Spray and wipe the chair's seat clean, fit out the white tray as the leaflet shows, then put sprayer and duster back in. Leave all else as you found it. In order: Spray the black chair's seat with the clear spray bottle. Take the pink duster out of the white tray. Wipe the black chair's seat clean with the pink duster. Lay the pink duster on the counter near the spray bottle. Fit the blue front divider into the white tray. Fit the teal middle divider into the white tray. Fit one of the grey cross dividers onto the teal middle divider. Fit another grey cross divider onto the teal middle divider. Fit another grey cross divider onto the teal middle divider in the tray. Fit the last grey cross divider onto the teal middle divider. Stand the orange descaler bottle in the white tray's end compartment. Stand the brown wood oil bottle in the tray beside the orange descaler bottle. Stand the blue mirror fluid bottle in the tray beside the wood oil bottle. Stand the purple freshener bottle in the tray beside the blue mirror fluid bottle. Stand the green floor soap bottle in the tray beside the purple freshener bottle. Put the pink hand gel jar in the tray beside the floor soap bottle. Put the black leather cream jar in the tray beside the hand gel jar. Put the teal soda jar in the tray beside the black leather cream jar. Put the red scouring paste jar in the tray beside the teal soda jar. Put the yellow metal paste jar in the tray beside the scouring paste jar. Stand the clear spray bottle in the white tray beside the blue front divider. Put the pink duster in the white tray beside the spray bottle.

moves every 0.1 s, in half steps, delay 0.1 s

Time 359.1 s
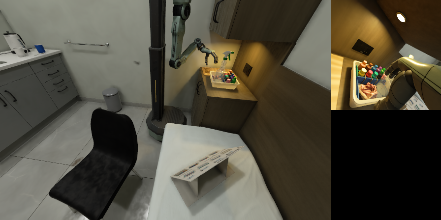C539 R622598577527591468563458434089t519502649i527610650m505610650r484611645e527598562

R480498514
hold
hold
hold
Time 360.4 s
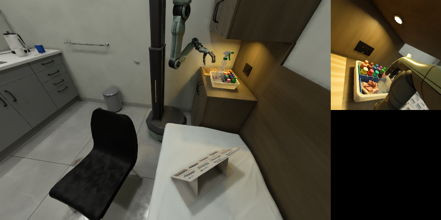C539 R618598580529591470563458435090t519501649i527610650m505610650r484611645e525598559

done
